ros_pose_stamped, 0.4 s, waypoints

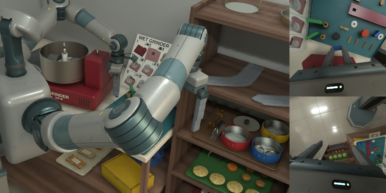R 400 -451 385, 0 0 -100, 0 100 0, 128. L 575 169 89, 0 0 -100, -66 -75 0, 30. Base. Camera -260 -1080 1012, 54 66 -53, 80 -60 7
right_pose: {position: {x: 0.4004, y: -0.4514, z: 0.3853}, orientation: {x: 0.000, y: -1.000, z: -0.001, w: 0.001}}
right_gripper: {position: 0.1280}
left_pose: {position: {x: 0.5750, y: 0.1695, z: 0.0887}, orientation: {x: -0.935, y: 0.354, z: 0.002, w: 0.000}}
left_gripper: {position: 0.0304}
base: {forward: 0.0000, left: 0.0000, turn_left: 0.000}

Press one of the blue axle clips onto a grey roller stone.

right_pose: {position: {x: 0.4004, y: -0.4515, z: 0.3853}, orientation: {x: 0.000, y: -1.000, z: -0.001, w: 0.001}}
left_pose: {position: {x: 0.6194, y: 0.1958, z: 0.2426}, orientation: {x: -0.930, y: 0.367, z: 0.002, w: -0.002}}
left_gripper: {position: 0.0157}
